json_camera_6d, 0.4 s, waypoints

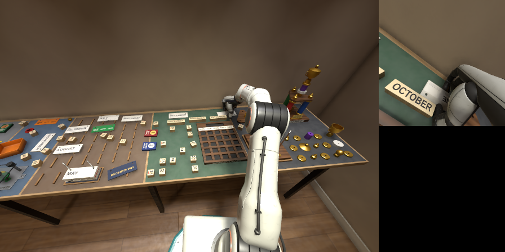R 276 -89 1056, 0 72 69, -12 -69 71, 29, tips 23 32 158, 23 102 158, 9 62 98, -14 58 87, -30 57 79. Base. Camera 1433, 0 -72 -70
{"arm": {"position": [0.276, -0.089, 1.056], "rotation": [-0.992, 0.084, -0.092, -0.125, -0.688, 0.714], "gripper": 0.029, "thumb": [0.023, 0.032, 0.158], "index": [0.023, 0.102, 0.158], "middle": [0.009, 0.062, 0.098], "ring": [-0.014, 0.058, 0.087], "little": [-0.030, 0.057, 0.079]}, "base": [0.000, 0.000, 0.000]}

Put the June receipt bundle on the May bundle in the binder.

{"arm": {"position": [0.276, -0.093, 1.053], "rotation": [-0.992, 0.085, -0.092, -0.125, -0.689, 0.714], "gripper": 0.013, "thumb": [0.023, 0.037, 0.156], "index": [0.024, 0.098, 0.157], "middle": [0.009, 0.062, 0.095], "ring": [-0.014, 0.059, 0.085], "little": [-0.030, 0.057, 0.077]}, "base": [0.000, 0.000, 0.000]}
